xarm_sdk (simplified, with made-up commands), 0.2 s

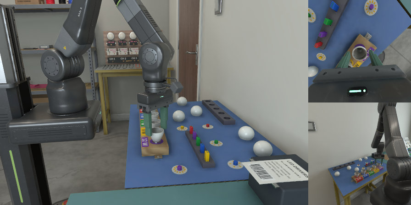R 386 -256 871, 0 0 -100, -76 -65 0, 58. Base. Camera 316 -899 1148, 10 95 -29, 99 -11 -2
arm.set_servo_cartesian([386.0, -256.0, 871.0, 180.0, -0.1, -49.7])
arm.set_gripper_position(449)
base.move(0.0, 0.0, 0.0)

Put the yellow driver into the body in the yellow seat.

arm.set_servo_cartesian([394.5, -262.8, 896.4, 180.0, 0.0, -52.8])
base.move(0.0, 0.1, 0.0)
